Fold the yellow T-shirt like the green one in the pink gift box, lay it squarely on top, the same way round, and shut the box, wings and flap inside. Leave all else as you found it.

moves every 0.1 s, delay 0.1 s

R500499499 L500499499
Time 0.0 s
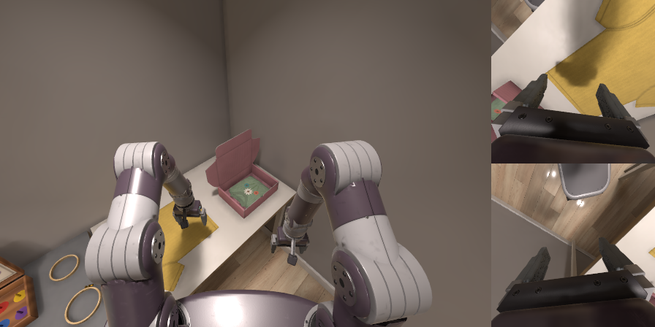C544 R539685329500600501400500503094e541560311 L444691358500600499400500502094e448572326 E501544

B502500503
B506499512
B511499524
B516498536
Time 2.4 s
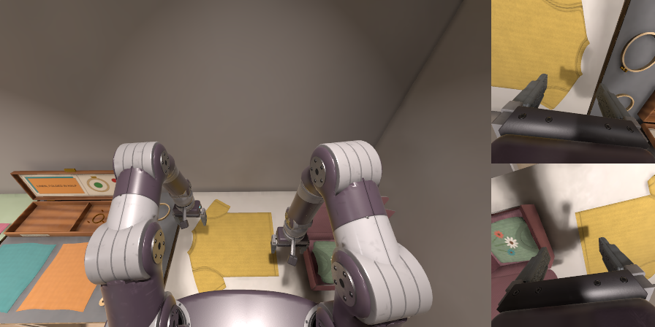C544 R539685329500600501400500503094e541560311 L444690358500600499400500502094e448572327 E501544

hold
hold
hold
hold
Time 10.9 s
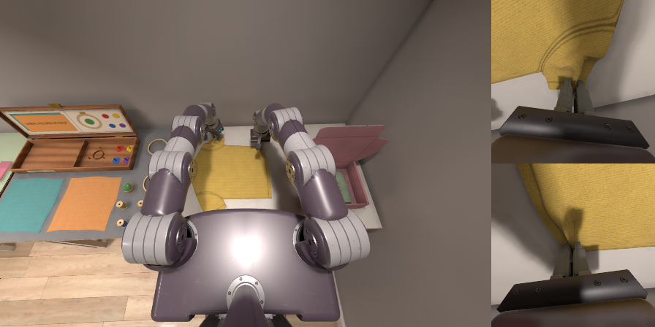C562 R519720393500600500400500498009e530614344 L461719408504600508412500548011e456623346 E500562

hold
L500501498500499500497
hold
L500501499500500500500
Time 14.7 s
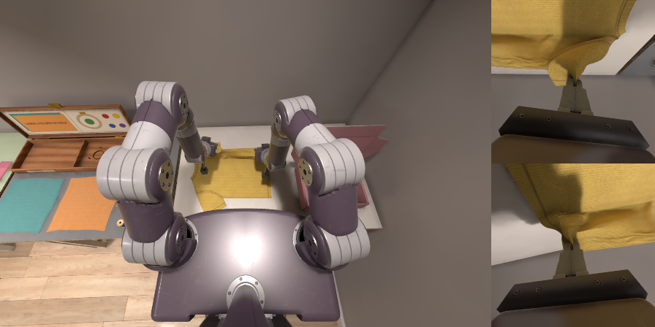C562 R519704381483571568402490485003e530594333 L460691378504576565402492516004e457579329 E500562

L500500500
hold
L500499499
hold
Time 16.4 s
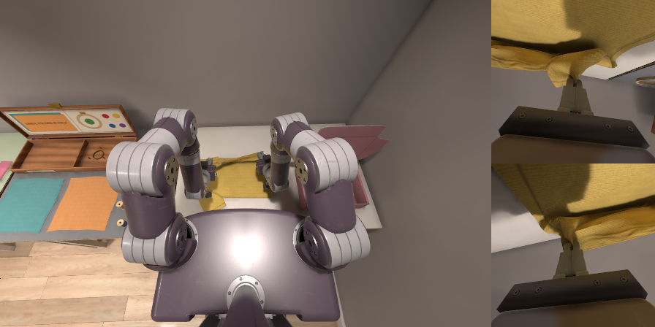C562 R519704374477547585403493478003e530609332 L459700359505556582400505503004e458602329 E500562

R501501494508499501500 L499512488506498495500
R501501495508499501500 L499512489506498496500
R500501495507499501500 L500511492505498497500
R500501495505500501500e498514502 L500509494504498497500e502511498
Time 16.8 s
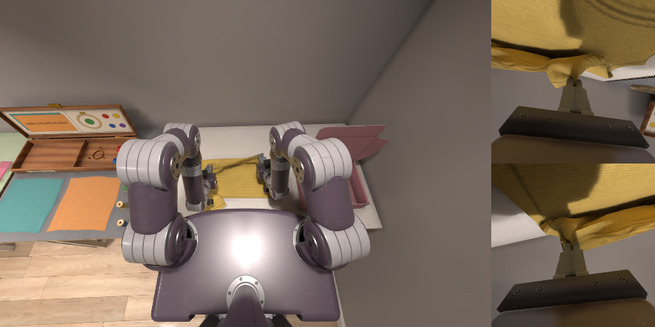C562 R519705372475537590403495475003e530616331 L459706355506549587401510501004e458614328 E500562

R501500497503500500500 L500505496
Re500502502 Le500506503
hold
hold
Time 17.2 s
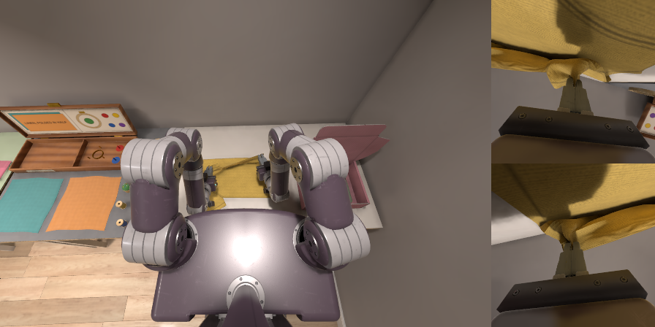C562 R519704371475534591403495475003e529617332 L459706354506547588401512500004e458616329 E500562

L500499499
R500499499
hold
R500499496500500500514
R500499491499499500500
R501499487497499499500
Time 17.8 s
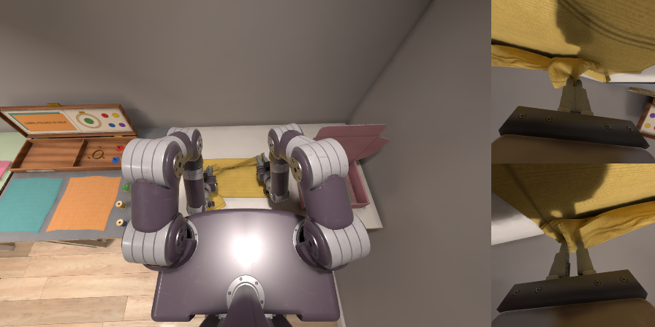C562 R519704369475535590403495475017e529617331 L459706354506547588401512500004e458616328 E500562

R501498484496499499500
R500496482496499499500
R500496482496499499500
R501495483496499499500
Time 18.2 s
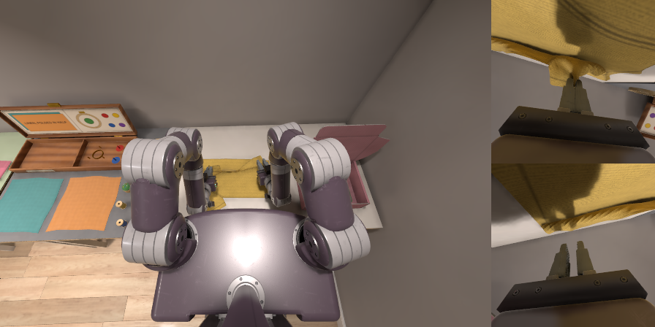C562 R519703362474541587404495474017e528614330 L459706354506547588401512500004e458616329 E500562

R501494485496498499500
R500494487497498499500
R500495490497499499500
R500496494
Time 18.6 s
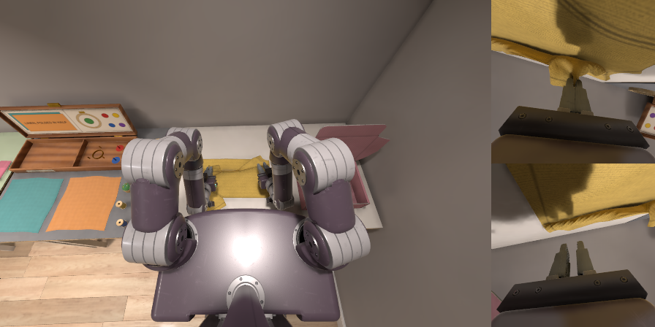C562 R519701357473546585404495472017e527610329 L459706354506547588401512500004e458616329 E500562

R500497497
hold
hold
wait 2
R500499502496502502514 L500497501
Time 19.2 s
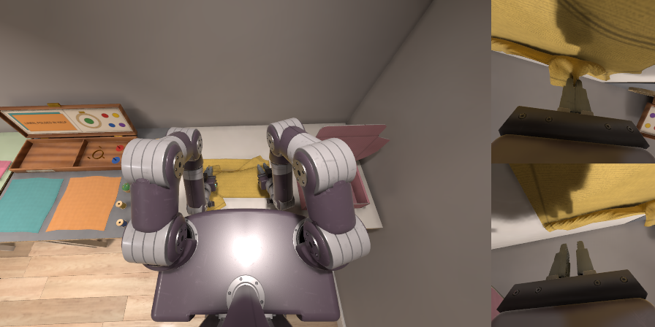C562 R519700357473547584404495472017e527609329 L459706354506547588401512500004e458616329 E500562

R499498505492505505500 L500495503498500501500
R499497507491506507500 L500494504497501502500
R499498507490507507500 L500494504497501502500
R500498507489507507500 L500493506497501502500
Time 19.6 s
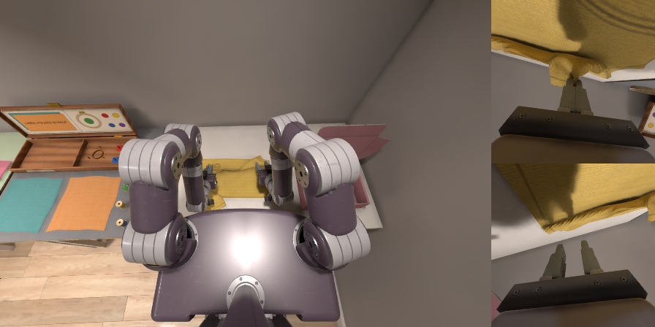C562 R518700359475555580403483481031e527602330 L459704356506550586400510501004e458611329 E500562

R499497507489508507500 L500493507496501502500
R499498507489509507500 L501493507496501502500
R499498508489509507500 L500492507496501502500
R500498508489509508500 L500492509496501502500
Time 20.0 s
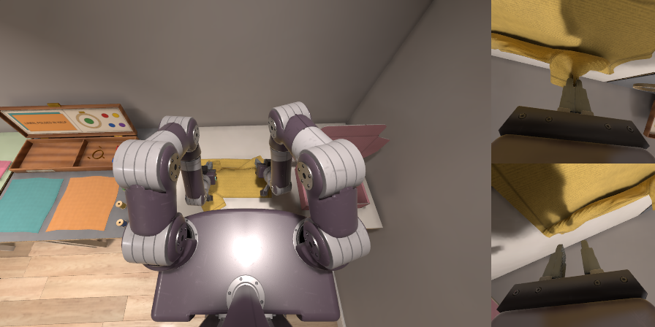C562 R518699363478565573404471497031e527594330 L459701360506555583400507502004e457604330 E500562

R499498508488510508500 L500492509495501502500
R499499508488511507500 L501492510495501503500
R499499508488511506500 L501492510495501503500
R500499508488512506500 L501493510495501502500
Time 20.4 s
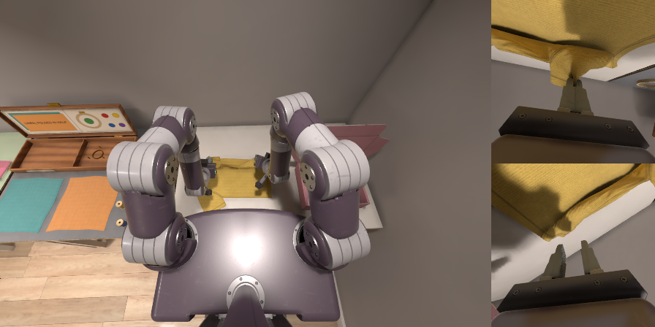C562 R518699367481574564409461518031e528587330 L459698364505561579400503503004e458596330 E500562

R500499508488512507500 L500493511495502502500
R499500507488513506500 L500493512495502503500
R499500507488513506500 L500494512495502503500
R499500507488514505500 L501494513495502502500
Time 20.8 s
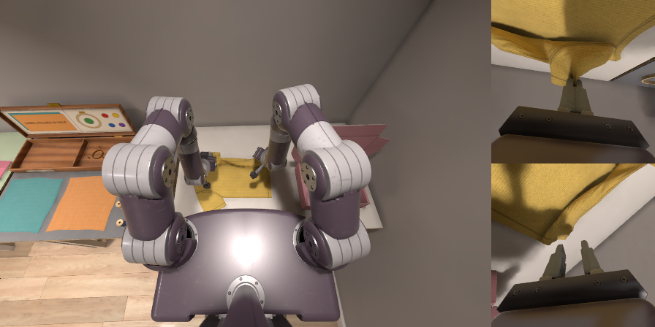C562 R517699370484583554419458541031e528583331 L459696369504567574400500506004e457589330 E500562

R500501507488514505500 L501494513494502502500
R500501507488514505500 L501495513494502503500
R500501507489514504500 L501495513495502503500
R500501507489515503500 L501495513495502502500
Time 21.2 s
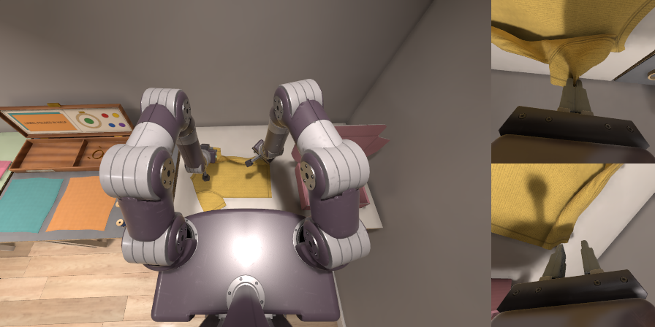C562 R517700374488590541433462564031e529581332 L459694375504573568401497509004e457583330 E500562

R500502506489515503500 L500495514495502502500
R500502505490515502500 L500496514495502502500
R500503505490514502500 L501497514495502502500
R499502505490514502500 L501498513495502502500
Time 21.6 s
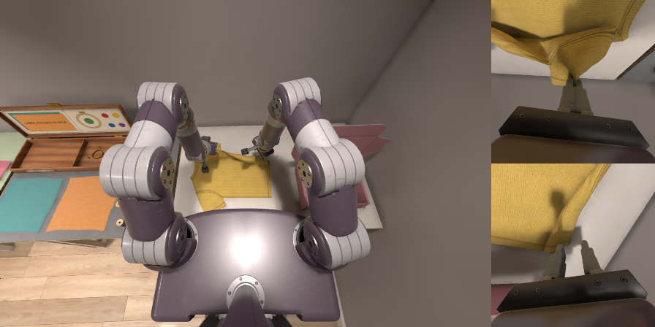C562 R517701376492595529451471582031e528582334 L459693381504578562401495513004e457580331 E500562

R500503505490514501500 L501498513495502502500
R500503505491514500500 L500498513495502502500
R500503505492514500500 L500498513496502502500
R500503504492513500500 L500499512497501502500
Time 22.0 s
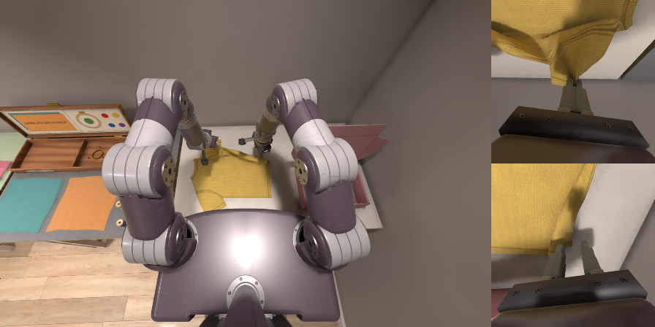C562 R517703378496599516470483594031e528585336 L459692387503583556402493516004e457580332 E500562

R500503504492513499500 L501499510497501502500
R500503503493513499500 L501498510496502501500
R500503502493512499500 L501499510496502501500
R500503503494511499500 L500499509497502501500
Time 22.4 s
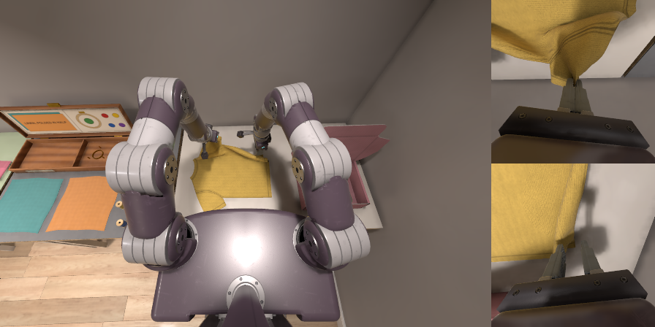C562 R517705380499600505488495599031e527590339 L459692392503586552402492519004e457580333 E500562

R501503502495510499500 L500499507498501501500
R501502501497506499500 L500499504
hold
R500499499
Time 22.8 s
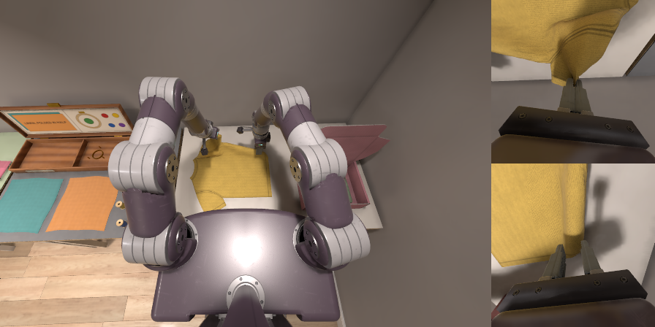C562 R517706381500600500498500600031e527593340 L459692394503587550402491520004e457581334 E500562

R500499499500500500500
R500499499
hold
hold
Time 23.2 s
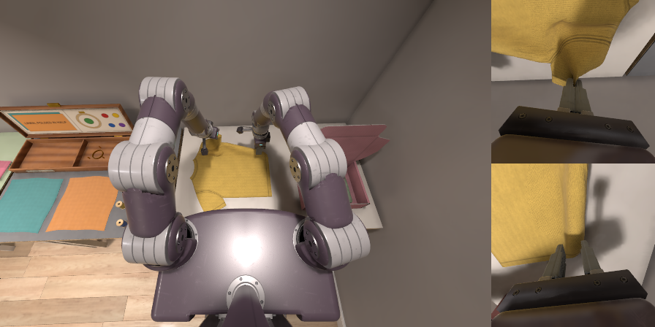C562 R517706381500600500498500600031e527593340 L459692394503587550402491520004e457581334 E500562

hold
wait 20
R503500500500500500504
R505502500
R507506500
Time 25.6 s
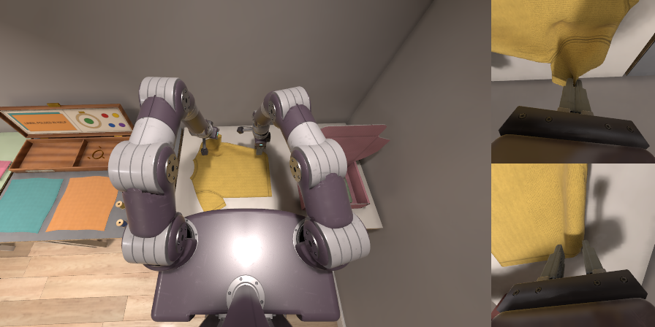C562 R518706381500600500498500600035e528594340 L460692394503587550402491520004e457581334 E500562

R507509500
R506512500
R505514500
R503514499
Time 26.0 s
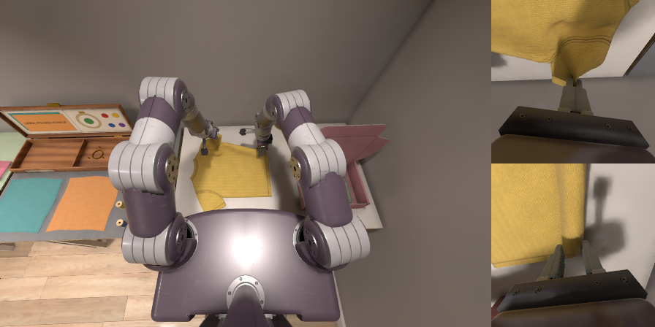C562 R520712382500600500498500600035e529598341 L459692394503587550402491520004e457581334 E500562

R501512499
R500507499
hold
hold
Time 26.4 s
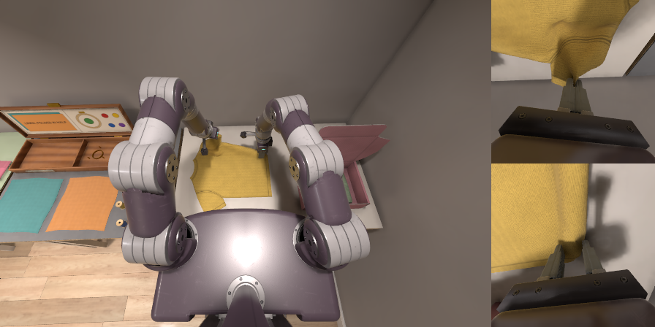C562 R520715382500600500498500600035e529601342 L459692394503587550402491520004e457581334 E500562

hold
R501499499500500500492
hold
R500499499500500500492
hold
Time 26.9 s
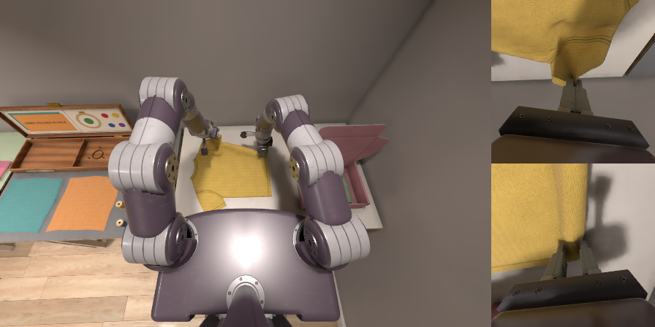C562 R520715382500600500498500600019e529601342 L459692394503587550402491520004e457581334 E500562

R500499499500500500492
hold
R501499499500500500495
hold
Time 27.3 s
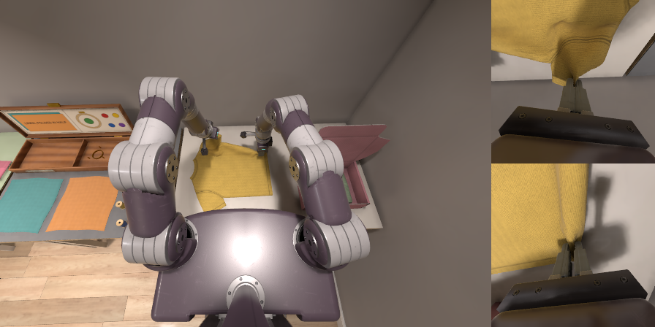C562 R520715382500600500498500600004e529601342 L459692394503587550402491520004e457581334 E500562

R500499499501500500497
hold
R500499499500500500500
hold
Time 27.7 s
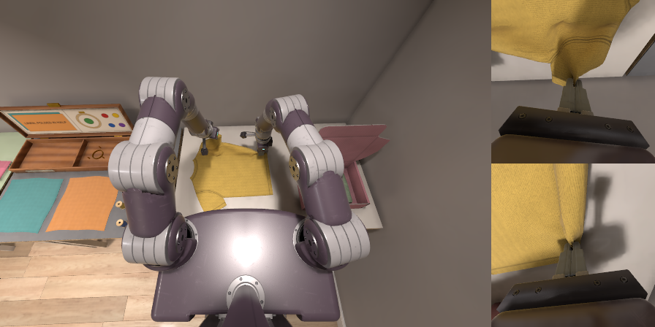C562 R520715381500600500498500600004e529601342 L459692394503587550402491520004e457581334 E500562

hold
hold
R500494500
R501488501
R501484503
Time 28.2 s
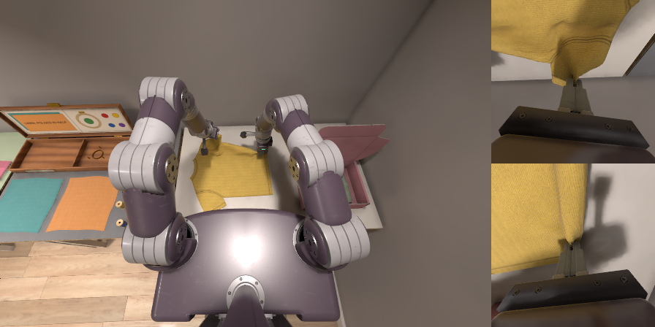C562 R520714382500600500498500600004e529599341 L459692394503587550402491520004e457581334 E500562

R501483505
R502485507
R502488508
R502491508
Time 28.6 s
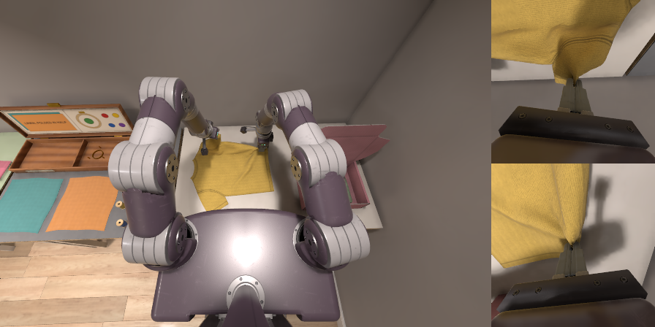C562 R521708384500600500498500600004e530596341 L459692394503587550402491520004e457581334 E500562

R502494506
R502497503
hold
hold
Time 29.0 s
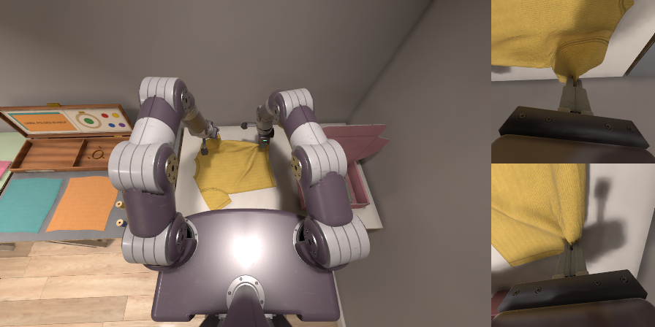C562 R522706387500600500498500600004e531596342 L459692394503587550402491520004e457581334 E500562

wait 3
R500500499
R500502499504499501500
R500505499507499502500
R501507499510499502500
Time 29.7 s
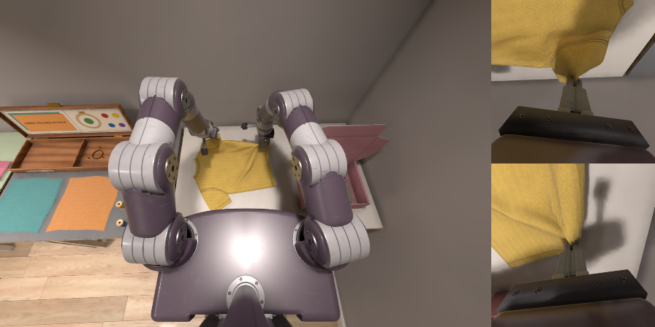C562 R521707387499600503497497600004e531595341 L459692394503587550402491520004e457581334 E500562

R501509498512498503500
R501509497513497503500
R501510495514498503500
R501509494514498503500
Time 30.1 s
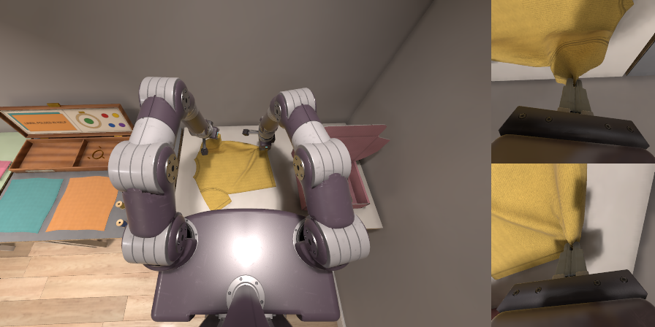C562 R522711386496598520494479598004e531595340 L459692394503587550402491520004e457581334 E500562

R501509494513498502500
R501508494511498502500
R500506494509499502500
R500503496
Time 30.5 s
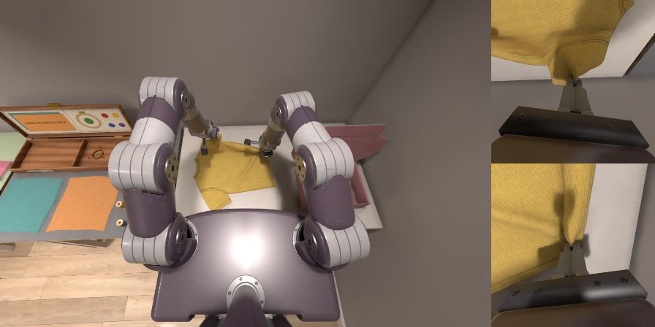C562 R522715384492593537493462592004e532597339 L459692394503587550402491520004e457581334 E500562

hold
hold
hold
hold
R501496496
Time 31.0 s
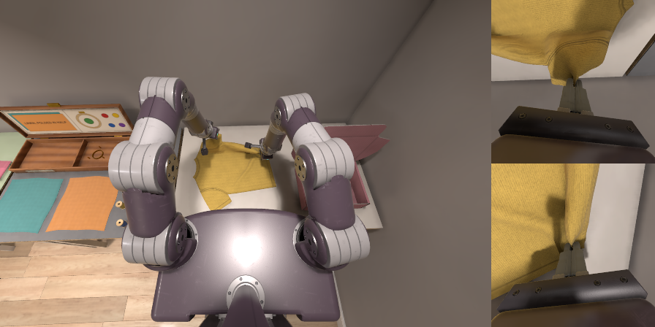C562 R522716384492592539493460591004e532597339 L459692394503587550402491520004e457581334 E500562

R501494492501499500500
R501493489
R501495487
R501497486
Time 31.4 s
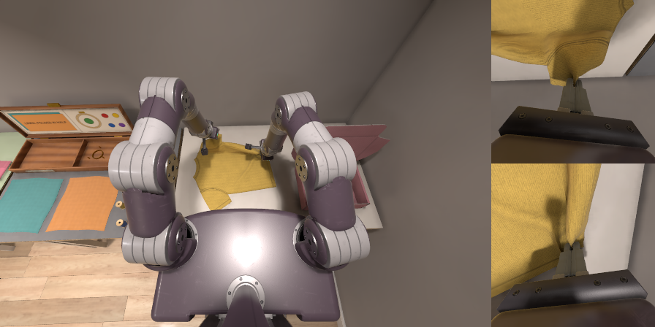C562 R522714381491591540492459591004e531594338 L459692394503587550402491520004e457581334 E500562

R501500487
R501502489
R502503490499499500500
hold
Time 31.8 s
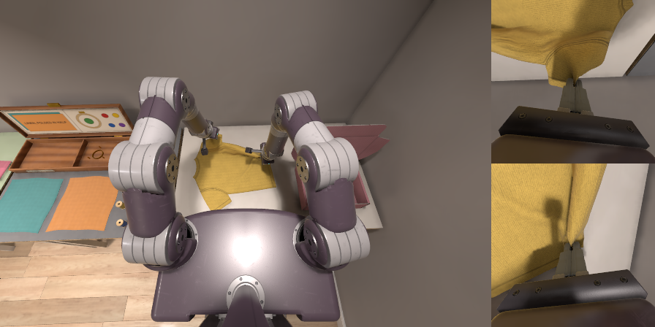C562 R523714376491591540492459591004e531594337 L460692394503587550402492520004e457581334 E500562

R501500497500500500500
hold
L500499499
hold
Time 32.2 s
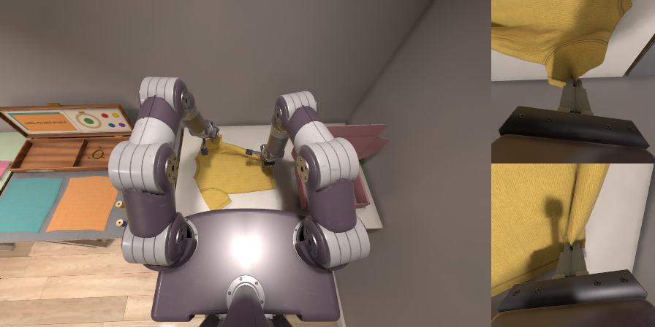C562 R523715375491591540492460591004e531594337 L460692394503587550402492520004e457581334 E500562

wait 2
R500494504501500500500
R500489508502499500500
R500487512502499500500
R500489515503499500500
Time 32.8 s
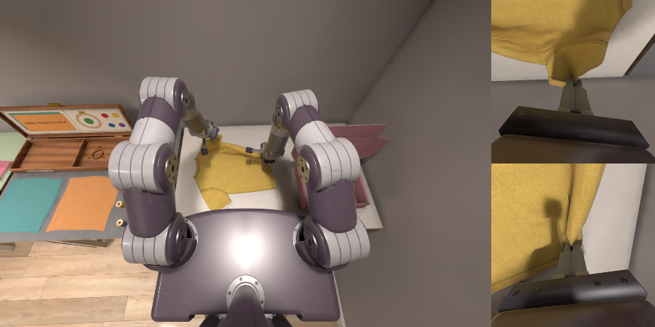C562 R523711378491591541491458590004e532592337 L460692394503587550402491520004e457581334 E500562

R500492516503500500500
R500495517503500500500
R500498517503499499500
R500501516503499499500
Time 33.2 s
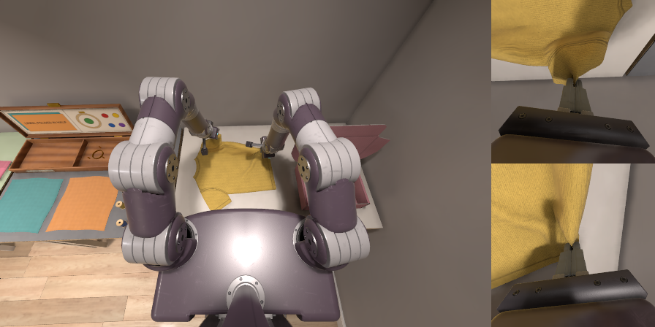C562 R523709386491589544490455589003e533592337 L459692394503587550402491520004e457581334 E500562

R500504513503499500500
R500506510503499500500
R501508506503499500500
R501509504
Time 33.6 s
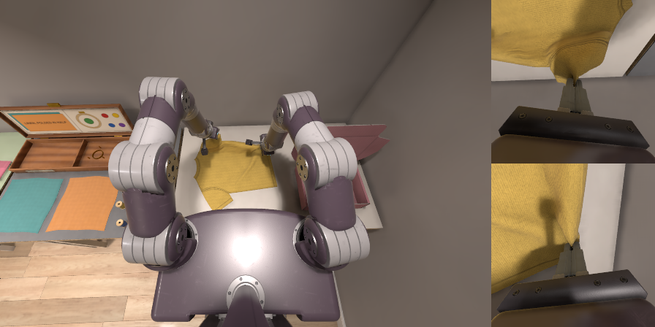C562 R523712390491587548489451587003e533596339 L459692394503587550402491520004e457581334 E500562

R500508501497500499500
R500505500492500498500
R500504497488500497500
R501504497486501497500
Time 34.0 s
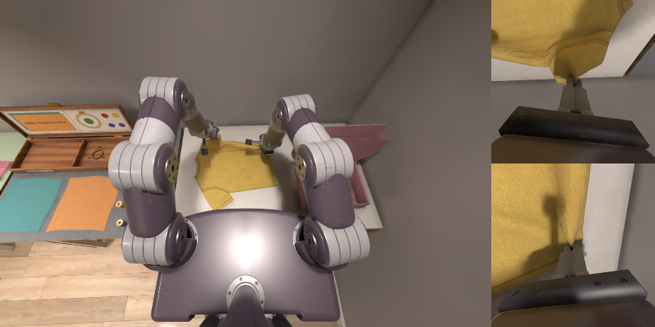C562 R523715391493592539488461591003e533599340 L460692394503587550402491520004e457581334 E500562

R501505496484501497500
R501504496484500497500
R501503496485500496500
R500503496485500497500
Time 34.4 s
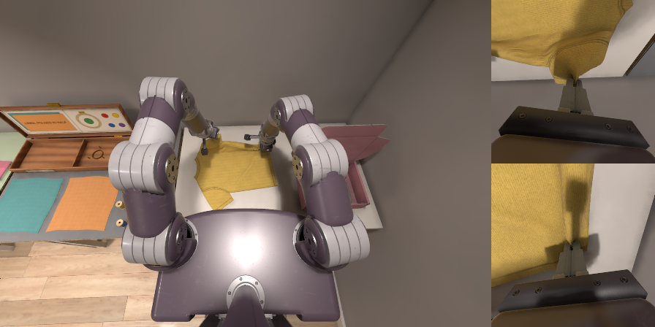C562 R523717389497598517487483598003e532602342 L460692394503587550402491520004e457581334 E500562

R500503495486501497500
R501502495488501497500
R501502496493500498500
hold
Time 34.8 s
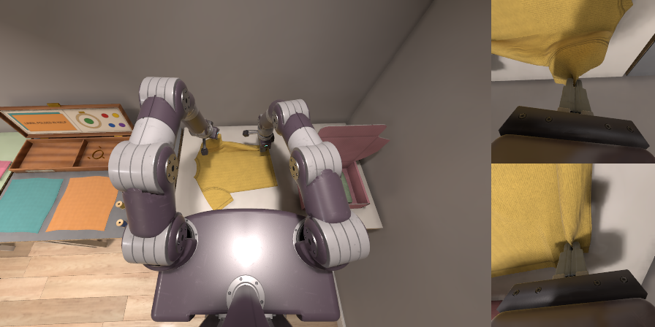C562 R523718388500600501487499599003e532607344 L460693394503587550402491520004e457581334 E500562

R501501497499500500500
hold
hold
R500502498
R500502498500500500530
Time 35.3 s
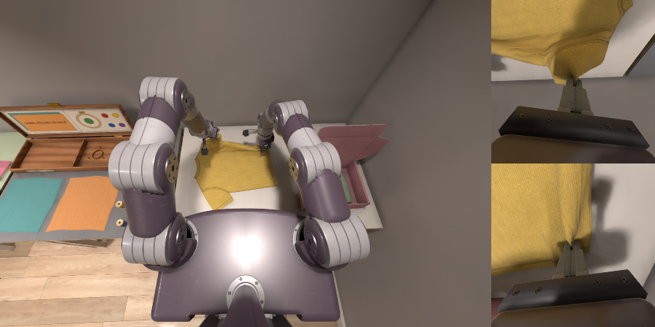C562 R523718388500600500487500599003e532607344 L460692394503587550402491520004e457581334 E500562

R500501500
R500500502
R500499504
R500499504
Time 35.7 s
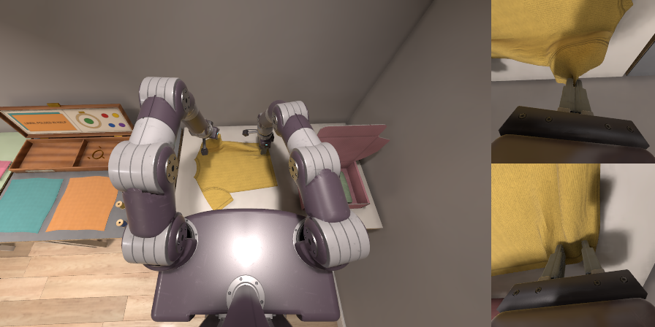C562 R523718389500600500487500599033e532609344 L460692394503587550402491520004e457581334 E500562

R500499503
R501498502
R501494501
R500490502
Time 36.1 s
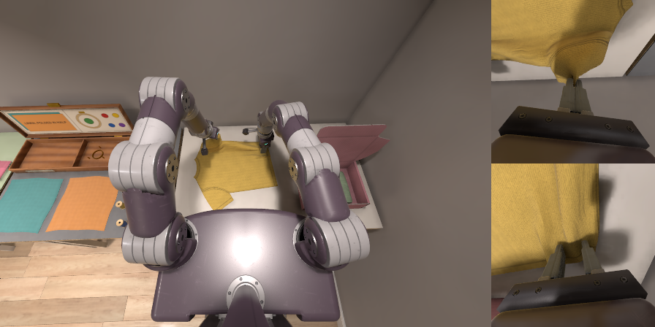C562 R523717390500600500487500599033e532609344 L460692394503587550402491520004e457581334 E500562

R500487507
R500488512
R500492515
R500497515
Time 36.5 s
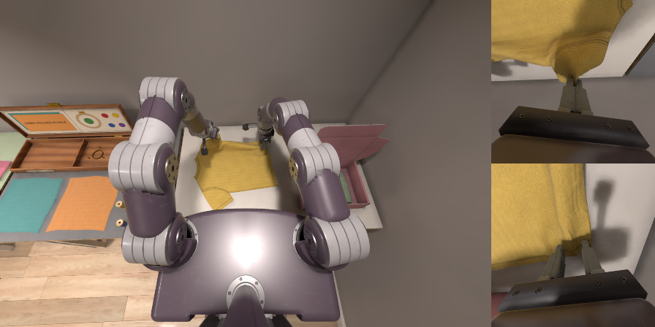C562 R523713395500600500487500599033e532609344 L460692394503587550402491520004e457581334 E500562

R500499509
hold
hold
hold
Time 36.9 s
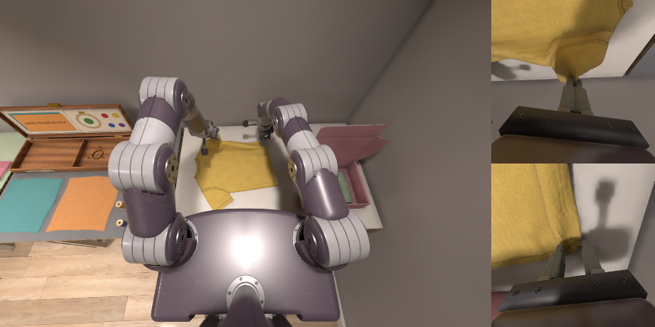C562 R523713398500600500487500599033e532611345 L460692394503587550402491520004e457581334 E500562

hold
R497500499500500500494
R493501499500501500500
R491503499
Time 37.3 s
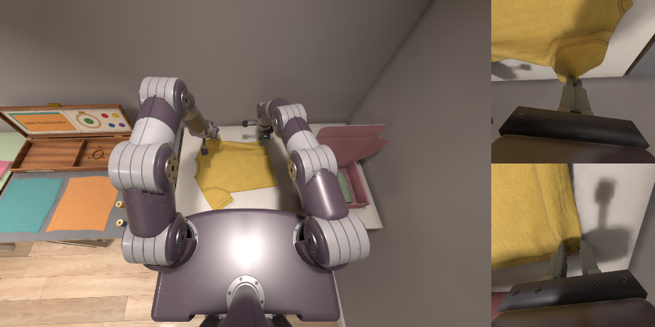C562 R521713398500600500488500599027e531612344 L459692394503587550402491520004e457581334 E500562

R491504499500501500500
R493507498500501500500
R495509498500502500500
R497509499
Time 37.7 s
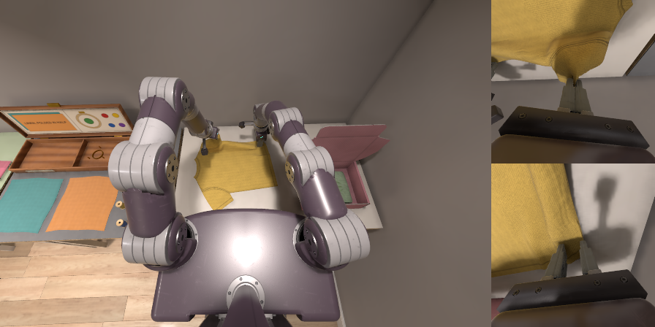C562 R518716398501600499490501599027e530616344 L460692394503587550402491520004e457581334 E500562

R499507499
R500504499
hold
hold
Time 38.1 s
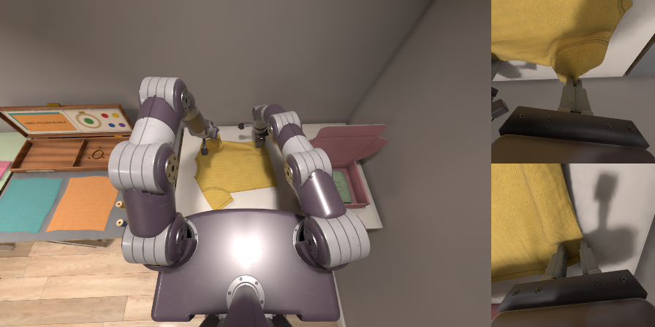C562 R518718398501600499490501600028e529619344 L460692394503587550402491520004e457581334 E500562

hold
hold
R500501499501501501495
hold
R501501499500500500495
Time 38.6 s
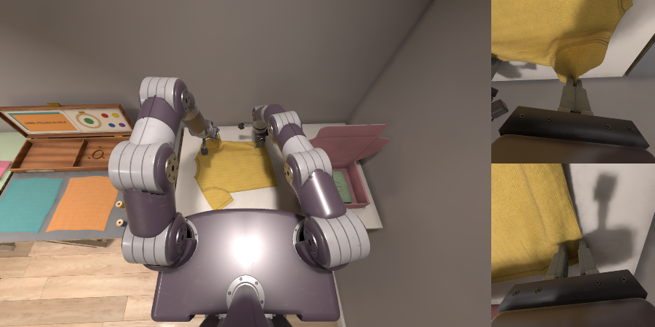C562 R518718398500600500491500600023e530618344 L460692394503587550402491520004e457581334 E500562

hold
R501501498500500500495
hold
R501501499500500500495
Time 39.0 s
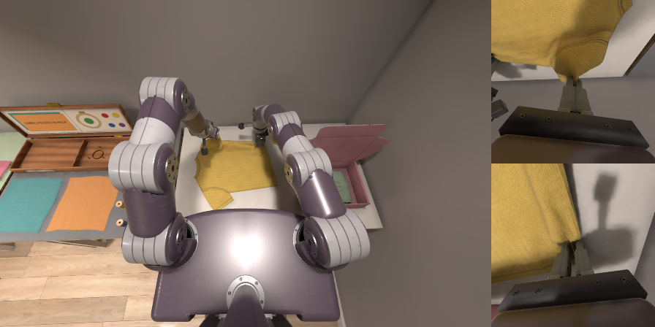C562 R518718398500600500491500600014e530618344 L460692394503587550402491520004e457581334 E500562

hold
R500501499500500500497
hold
R501501498500500500497
